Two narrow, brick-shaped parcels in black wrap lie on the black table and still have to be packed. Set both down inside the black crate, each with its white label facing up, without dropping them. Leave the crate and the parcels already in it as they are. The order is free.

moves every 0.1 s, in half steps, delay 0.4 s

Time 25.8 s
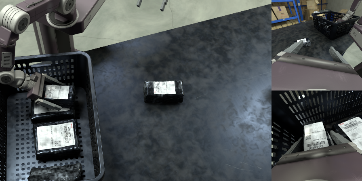C557 R431902499578563499499500400110e394803525 L528860598471539412412524540110e517779661

R561404507503496492500
R575410510503496492500
R581414510503496492500
R587422512501496492500
R595432515501496492500
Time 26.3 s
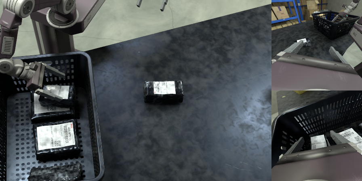C557 R435880499578563500500500400110e401786532 L528860598471538412412524540110e517779661

R602450518500496494500
R608470518
R613492517497498497500
R612508519
R610524520498498499500
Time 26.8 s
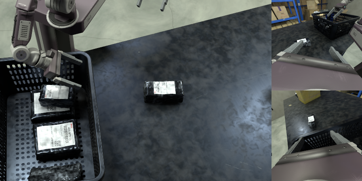C557 R457859502581559504503502400110e416773541 L528860598471539412412524540110e517779661

R606534519
R603542520499498502500
R601548521
R599552521
R595558519500502500500
